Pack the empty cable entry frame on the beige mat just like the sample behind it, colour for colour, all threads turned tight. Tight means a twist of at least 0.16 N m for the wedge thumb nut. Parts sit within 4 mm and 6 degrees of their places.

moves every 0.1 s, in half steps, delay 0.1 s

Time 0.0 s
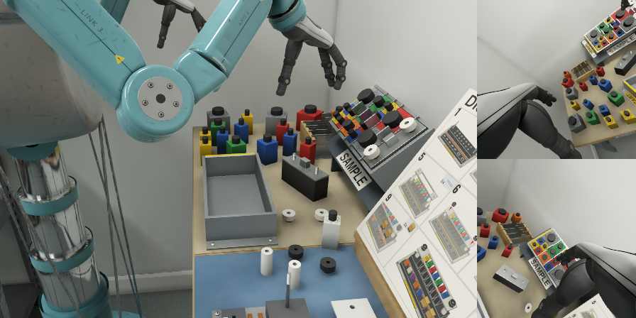C527 R533556442500600500592500540096t515488623i521606624m504606625e471545384 L464551522500600500408500460096t515512623i521394624m504394625e398560511

hold
B500500498
B501501491
B502501482
B503502473
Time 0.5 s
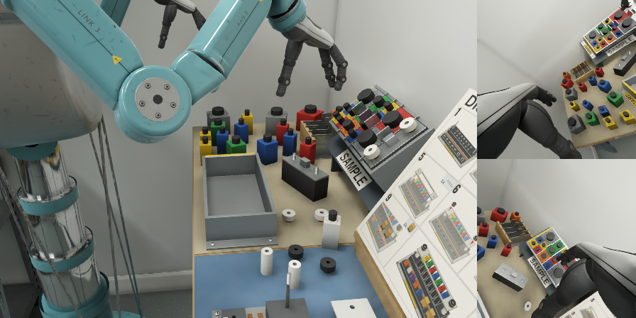C527 R533556439500600500593500538096t515488623i521606624m504606625e470545382 L466551520500600500407500462096t515512623i521394624m504394625e400560511

B503502465
B504503456
B505503449
B506503442
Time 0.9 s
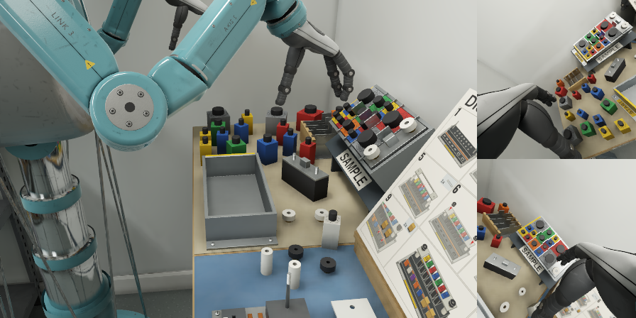C527 R532556425500600500596500528096t515488623i521606624m504606625e464545377 L474551513500600500404500472096t515512623i521394624m504394625e406560512

B506504436
B506504431
B507504427
B508504424
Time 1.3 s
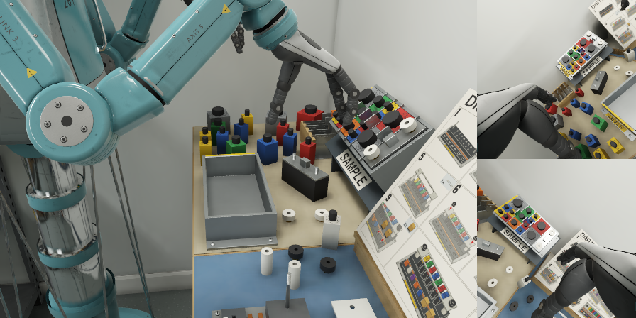C527 R525556397500600500600500505096t515488623i521606624m504606625e447545364 L489551496500600500400500495096t515512623i521394624m504394625e424560509

B508505421
B508505419
B508505419
B508505420
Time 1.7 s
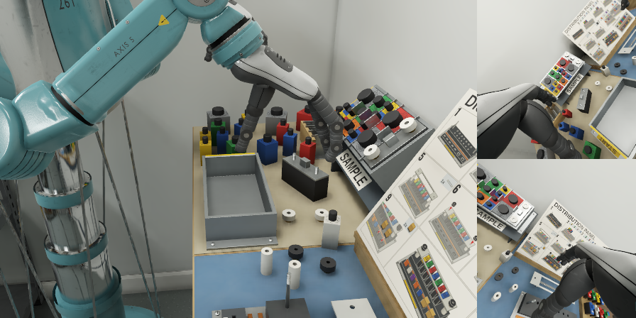C527 R513556372500600500599500484096t515488623i521606624m504606625e432545358 L499551477500600500401500516096t515512623i521394624m504394625e436560505

B508504421
B507504423
B507504427
B507504432
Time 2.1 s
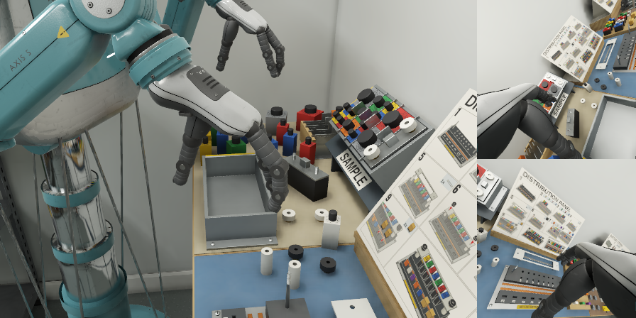C527 R494556349500600500592500461096t515488623i521606624m504606625e411545354 L505551453500600500408500539096t515512623i521394624m504394625e451560495

B506504437
B505504443
B505503450
B504502458
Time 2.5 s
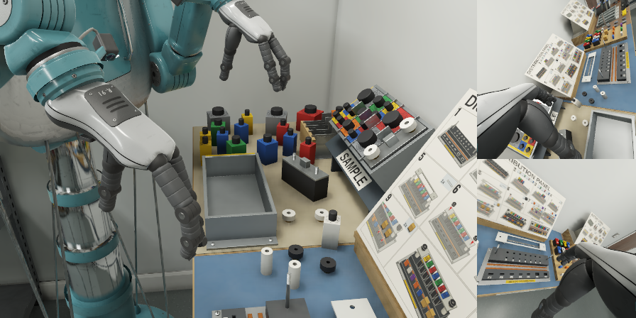C527 R474556333500600500582500443096t515488623i521606624m504606625e391545355 L505551433500600500418500557096t515512623i521394624m504394625e462560483

B503502466
B502502474
B502501483
B501500492
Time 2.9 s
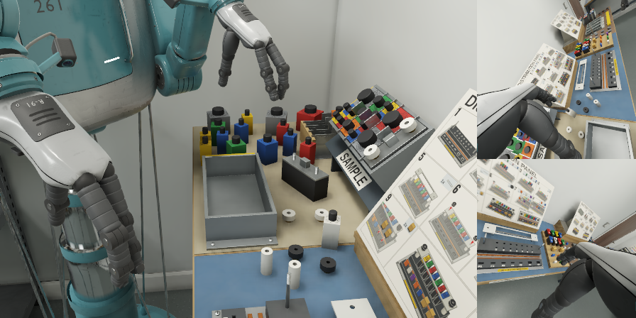C527 R464556327500600500577500436096t515488623i521606624m504606625e384545356 L504551425500600500423500564096t515512623i521394624m504394625e465560479

hold
hold
hold
hold
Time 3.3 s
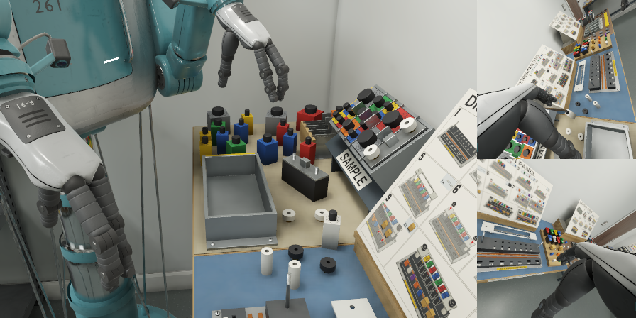C527 R464556327500600500577500436096t515488623i521606624m504606625e384545356 L504551425500600500423500564096t515512623i521394624m504394625e465560478

hold
hold
Lm500503500
Li498500500m500520498
Li496500500m500547483
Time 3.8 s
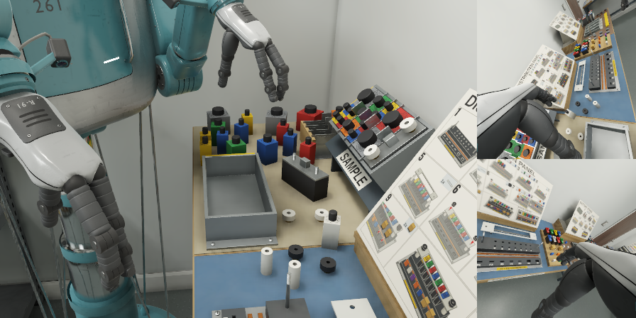C527 R464556327500600500577500436096t515488623i521606624m504606625e384545356 L504551425500600500423500564096t515512623i521394624m504396625e465560478

Li495500500m502556459
Lm502541454
Li498500500m502517466
hold
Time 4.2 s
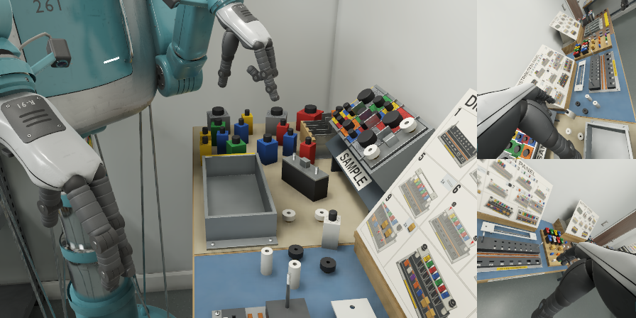C527 R464556327500600500577500436096t515488623i521606624m504606625e384545356 L504551425500600500423500564072t515512623i516396624m506455583e465560478

hold
L501500504500506500500t500499500i499501500
L502500510500512500500t500494501i499507501e519502521
L503500518500522500500t500488501i500511501e533502536
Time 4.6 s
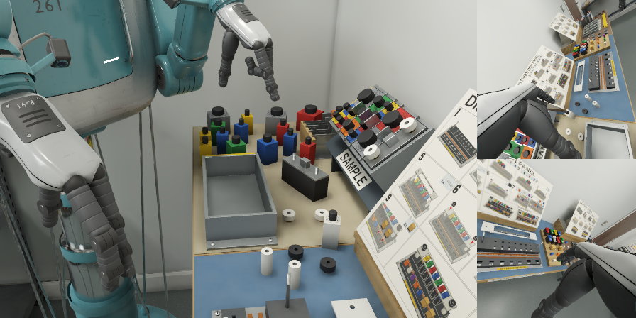C527 R464556327500600500577500436096t515488623i521606624m504606625e384545356 L504551425500600500425500566070t515511623i515396624m506457575e465560479

L505500524500530500500t500485501i500514501e542500548
L506500526500534500500t500487500i500513500e548496559
L504500528500538500500t500488500i500513500e554490567
L504500528500538500500t500487500i500512500e554486574
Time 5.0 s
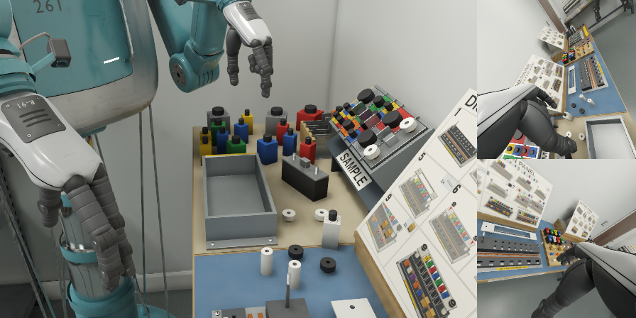C527 R464556327500600500577500436096t515488623i521606624m504606625e384545356 L505551430501600500441500581046t515495624i515412625m506457575e474560488

L505500530500538500500t500486500i500513500e553480576
L504500528501538502500t500488500i500512500e552474579
L503500529499540503500t500491500i500512500e549466582
L504500528499540503500t500492500i500505500e544460582
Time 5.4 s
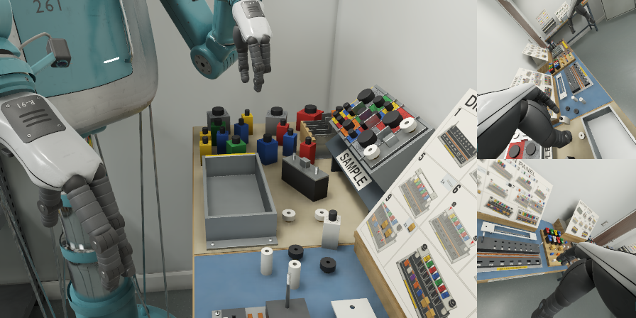C527 R464556327500600500577500436096t515488623i521606624m504606625e384545356 L506551437501600500469500595021t515479624i515429625m506457575e488554508

L505500530501538502500t500497500i500505500e534466566
L504500528500538500500t501494498i501509498m500500499e519474549
L503502529500538500500t500499500i500502500e509482535
L503500531500538500500t500497499i500503499
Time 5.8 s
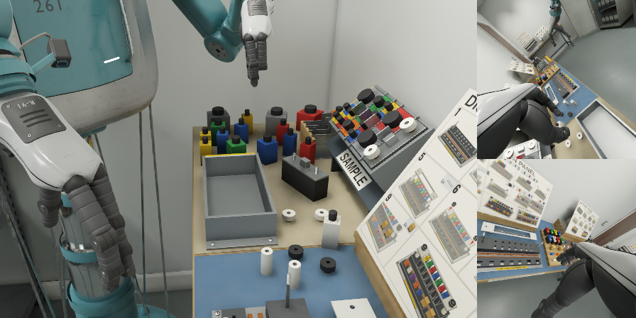C527 R464556327500600500577500436096t515488623i521606624m504606625e384545356 L507551442501600500494500600012t516474624i516436625m506457574e492549518

L505500530501538502500t500488497i501511497m500500498
L505500530501538502500t500501500i500499500m500500501
L503502531500538500500t500494499i500505499m500500499
L503500529500538500500t500505502i499492502m500500501e516472530
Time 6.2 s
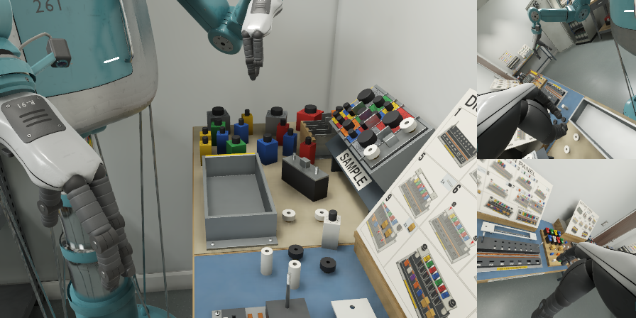C527 R464556327500600500577500436096t515488623i521606624m504606625e384545356 L508551449500600500521500598005t516469623i516440624m506457573e494545524

L501500530500538500500e520466531
L503500529500538500500
L501502530501540502500e517472521
L500500528500540500500e522464524
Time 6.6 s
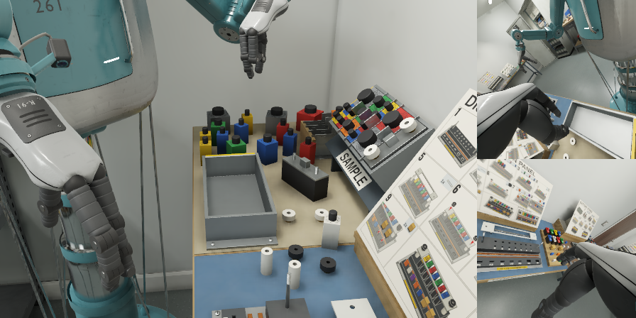C527 R464556327500600500577500436096t515488623i521606624m504606625e384545356 L508551456500600499551501586011t515472624i516435625m506457574e498538531

L498500529500538500500e519466521
L498500529500538500500e518464519
L499500526500536500500e517466515
L499500515500522500500
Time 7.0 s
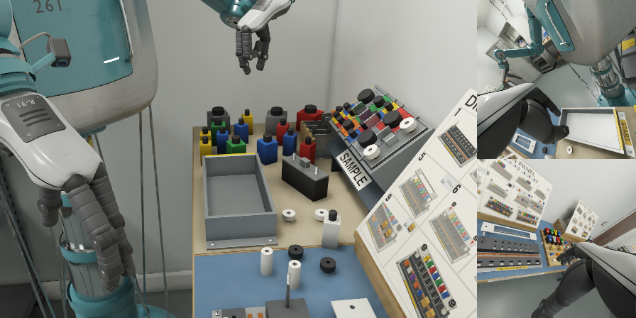C527 R464556327500600500577500436096t515488623i521606624m504606625e384545356 L508551462500600499573500569011t515472624i516435625m506457574e502530535

hold
hold
L500500500
L501500502502502499500
L498500511502516499500e508484505
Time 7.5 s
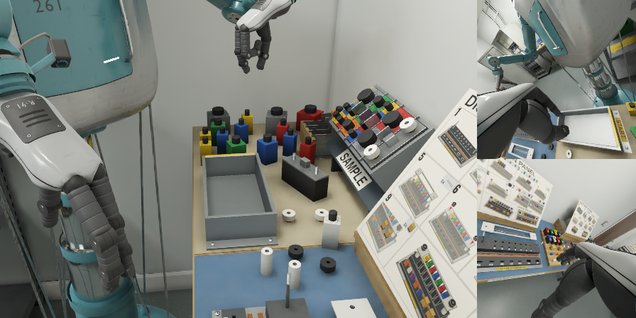C527 R464556327500600500577500436096t515488623i521606624m504606625e384545356 L507551462500600499575500566011t515472624i516435625m506457574e502530535

L496500523502530499500e516468513
L496500527501536502500e519456516
L496500527501538502500e517462511
L495500526500538500500e516466507
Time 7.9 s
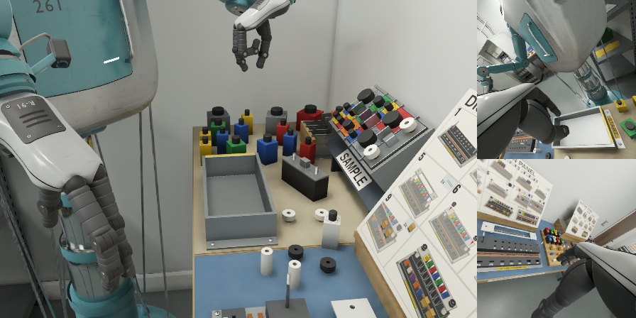C527 R464556327500600500577500436096t515488623i521606624m504606625e384545356 L507551466500600500586500552011t515472624i516435625m506457574e505524537

L493500526500538500500e514470508
L486500542500536500500e507456523
L477500558500534500500e495444543
L465500569500530500500e484428558
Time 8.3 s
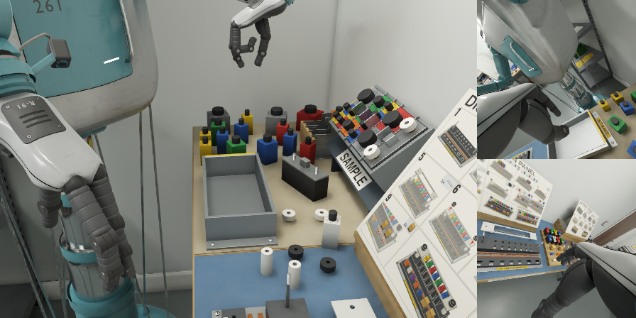C527 R464556327500600500577500436096t515488623i521606624m504606625e384545356 L505551474500600500597500524011t515472624i516435625m506457574e507513543

L455500573500526500500e481388563
L447502570500526500500e486336548
L442504565501528502500
L438512562501528502500
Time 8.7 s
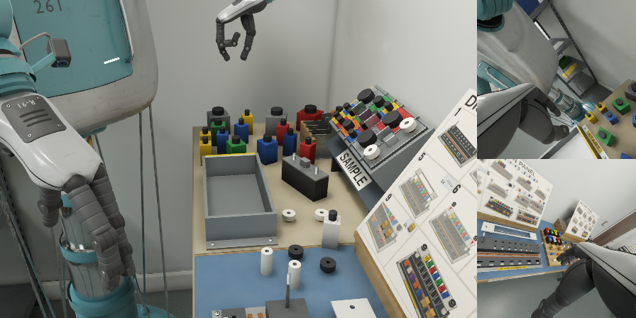C527 R464556327500600500577500436096t515488623i521606624m504606625e384545356 L495552489501600500600499503011t515472624i515435625m506457574e504483552

L440532562500528500500
L445556558500524500500
L452578548500514500500
L462592536
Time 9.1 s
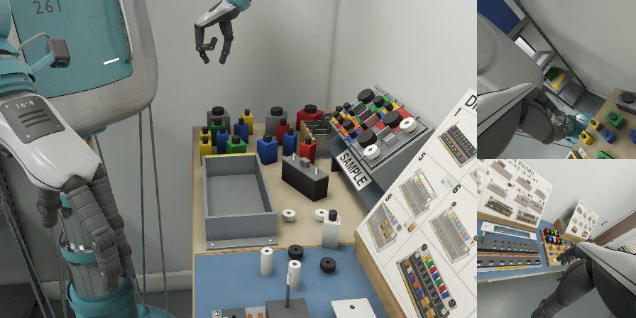C527 R464556327500600500577500436096t515488623i521606624m504606625e384545356 L484558500501600500599499487011t515472624i515435625m506457574e502472552

L473602525
L481606518
L487606511
L494602507
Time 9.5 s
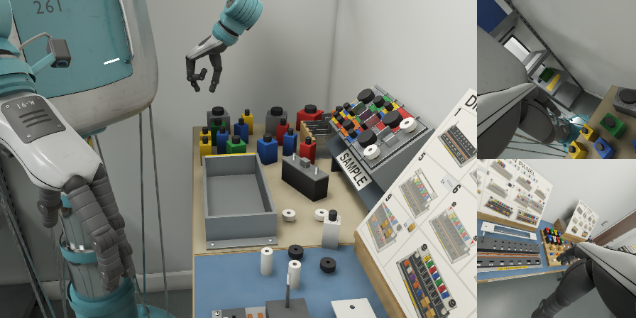C527 R464556327500600500577500436096t515488623i521606624m504606625e384545356 L477582506500600500599500484011t515472624i515435625m506457574e502493554

L497582503
L498556501
L500526500
L500508500
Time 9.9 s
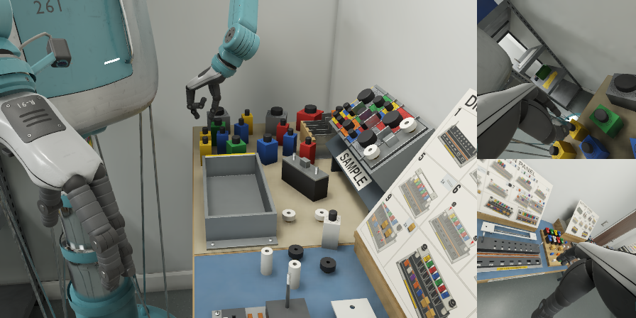C527 R464556327500600500577500436096t515488623i521606624m504606625e384545356 L476598507500600500599500484011t515472624i515435625m506457574e499506554

hold
hold
hold
L502514499501502502500
L503528497
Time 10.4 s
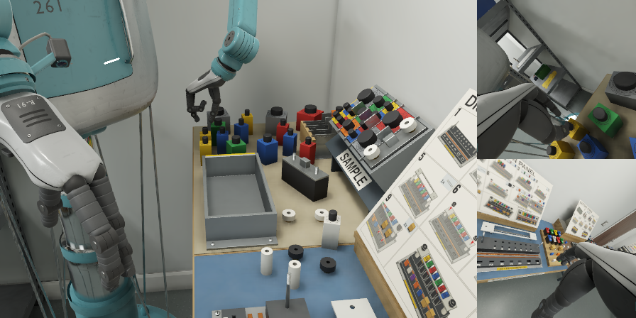C527 R464556327500600500577500436096t515488623i521606624m504606625e384545356 L476598507501600500599499484011t515472624i515435625m506457574e499506554

L503534497
L502530499
L500518500
hold
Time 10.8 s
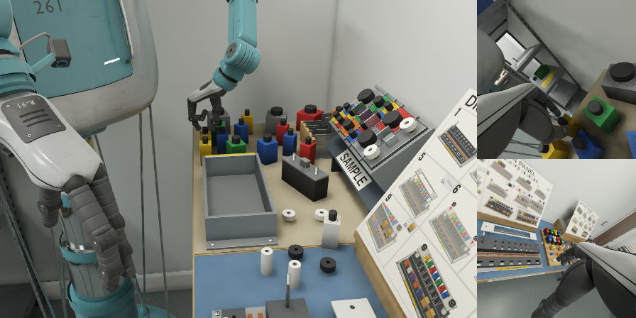C527 R464556327500600500577500436096t515488623i521606624m504606625e384545356 L477605507500600501599500484011t515472624i515435625m506457574e497513553

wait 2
Lt500495500i500504500
hold
Li500504500
Lt499496500i500504500
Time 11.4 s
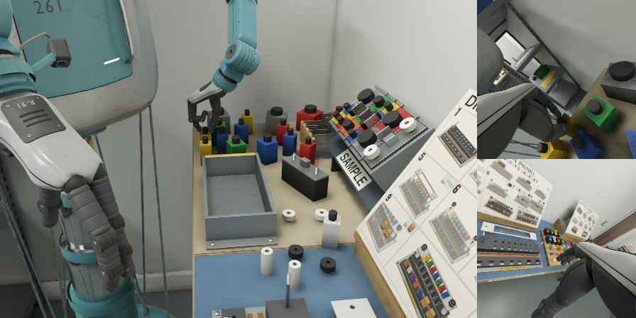C527 R464556327500600500577500436096t515488623i521606624m504606625e384545356 L477605507500600501599500484005t516468624i516438625m506457574e497513553

Lt499496500i500504500
Li501504500
Lt501497499i501503499
Lt501491497i501509497m500500498
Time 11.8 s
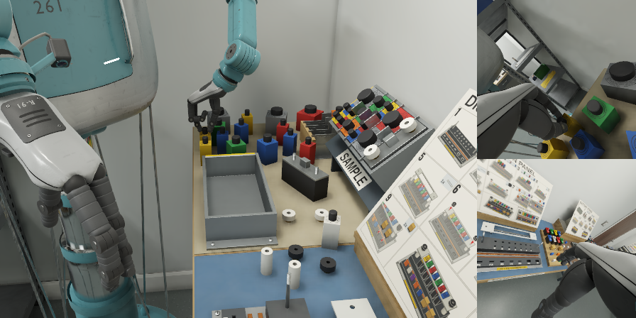C527 R464556327500600500577500436096t515488623i521606624m504606625e384545356 L477605507500600501599500484003t515467625i516440626m506457574e497513553

Lt502486495i502514495m500500497
Lt502485495i502514495m500500497
L500486500t502485495i503515495m500500497
L500458500m500500497
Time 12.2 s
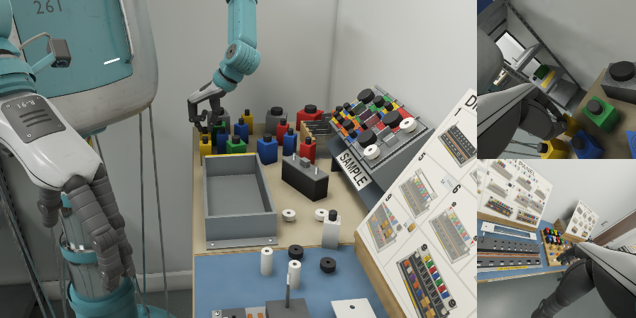C527 R464556327500600500577500436096t515488623i521606624m504606625e384545356 L477605507500600501599500484001t515465624i516441625m506457571e497513553

L505432492m500500497
L517418478m500500497
L534428459
L552456439m500500497
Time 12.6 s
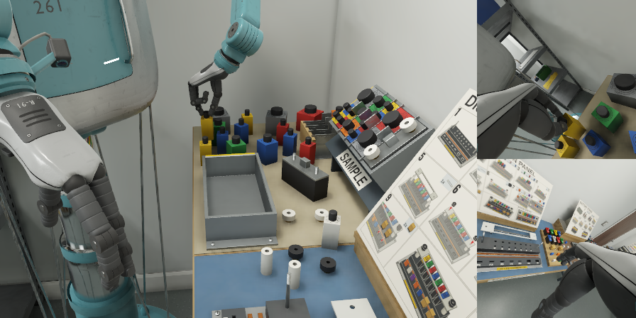C527 R464556327500600500577500436096t515488623i521606624m504606625e384545356 L480589502500600501599500483001t515465624i517441625m506456567e501503553

L553482420
L539496406m500500497
L517500399
L495500399
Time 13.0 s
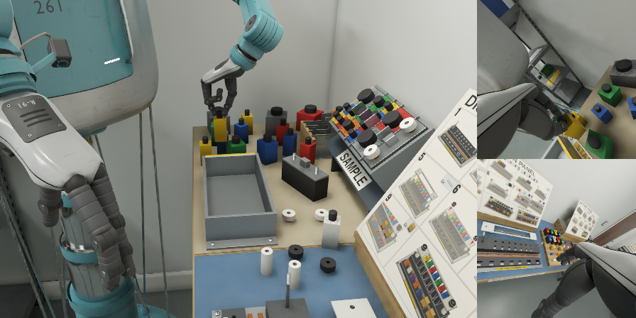C527 R464556327500600500577500436096t515488623i521606624m504606625e384545356 L488586486499600500599501484001t515465624i517441625m506456564e501518547

L480500409m500499499
L478500427
L485500454
L493500481
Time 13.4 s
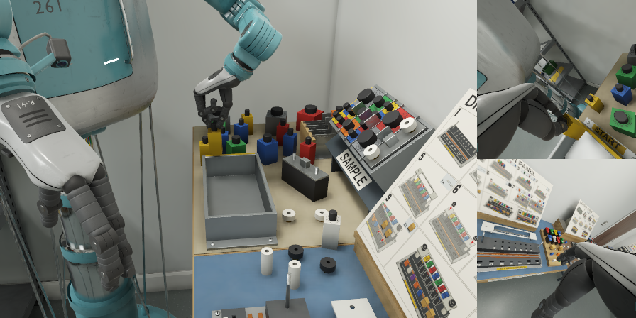C527 R464556327500600500577500436096t515488623i521606624m504606625e384545356 L485586469500600501599500484002t515465624i517441625m506456563e502534531

hold
L500500500
hold
hold
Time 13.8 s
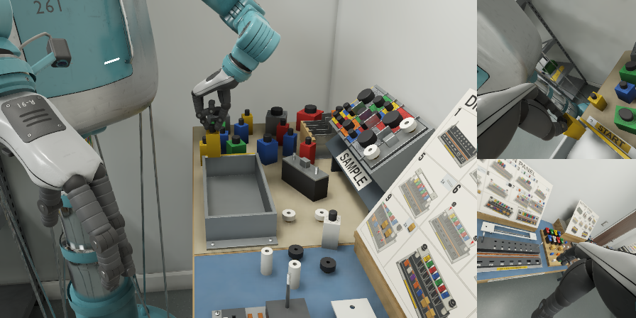C527 R464556327500600500577500436096t515488623i521606624m504606625e384545356 L484587468500600501599500484002t515465624i517441625m506455563e502535529

hold
Lt503485495
hold
hold
L500500500498496501500
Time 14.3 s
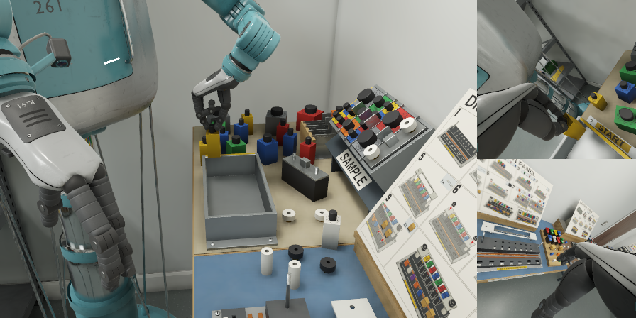C527 R464556327500600500577500436096t515488623i521606624m504606625e384545356 L484586468500600500599500484002t516465624i517441625m506455563e502535529

L500502500499492503500
L499502503499492503500
L500502500501492502500
L500500500501490502500
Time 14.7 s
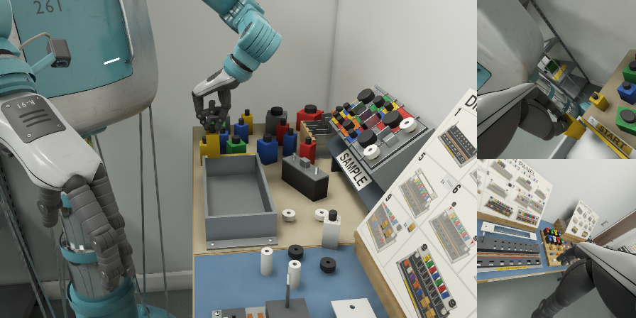C527 R464556327500600500577500436096t515488623i521606624m504606625e384545356 L484587468499600500599501488002t516465624i517441625m506455563e502535530

L500502500499490503500
L501504502
L501506502
L500510500
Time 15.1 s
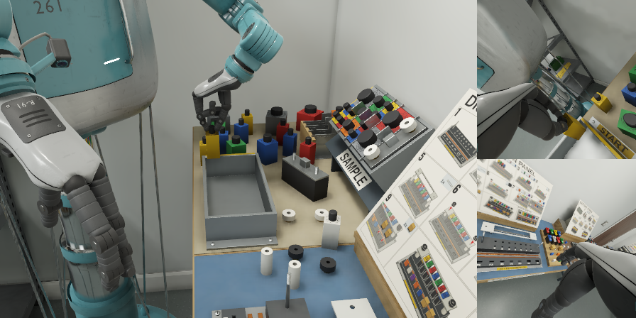C527 R464556327500600500577500436096t515488623i521606624m504606625e384545356 L484588468497600499600503494002t516465624i517441625m506455563e501535532

L498514501
L498514501
L498516501
L500524500503500501500
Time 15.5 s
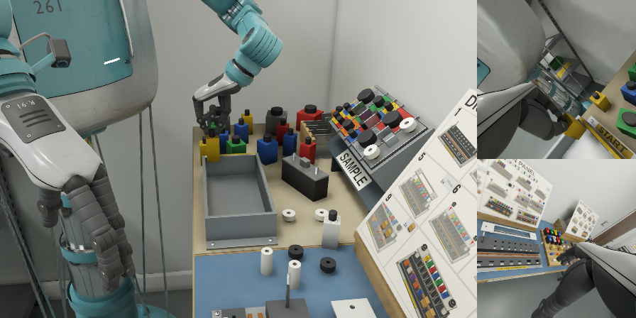C527 R464556327500600500577500436096t515488623i521606624m504606625e384545356 L484590468497600499600503493002t516465624i517441625m506455563e500536532

L500532500503500503500
L499540498503500503500
L498544501503500503500t504485495
L497538503
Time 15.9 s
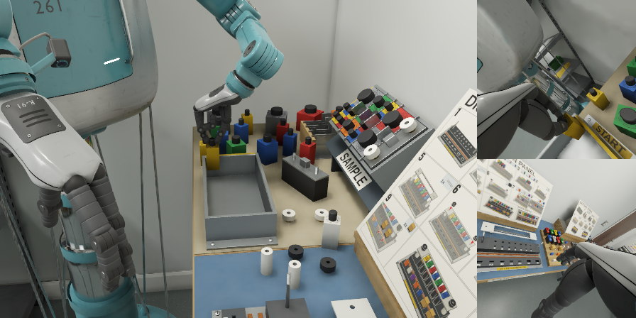C527 R464556327500600500577500436096t515488623i521606624m504606625e384545356 L484598468495600502600505494002t516465624i517441625m506455563e499539529

L497530503
L498522501
L500514500
L500506500
